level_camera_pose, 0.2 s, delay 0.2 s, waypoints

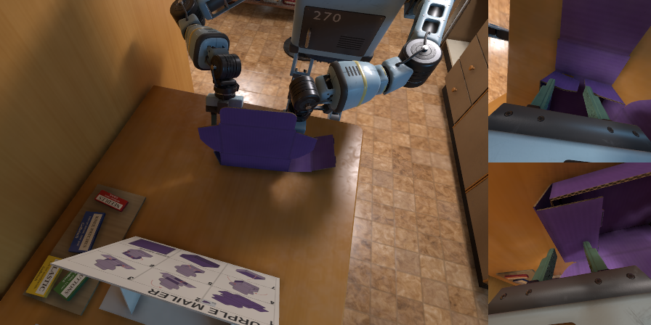R -61 693 601, -5 89 -45, 99 0 -11, 52. L 164 704 603, 1 99 16, -12 16 -98, 55. Base. Camera 1544, 1 82 57, 100 -1 0
R485673400495589455599500489052 L541676401501599516488516402055 B500500500

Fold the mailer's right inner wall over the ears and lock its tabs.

R483686400495588454599500489052 L541678401502599515488515402056
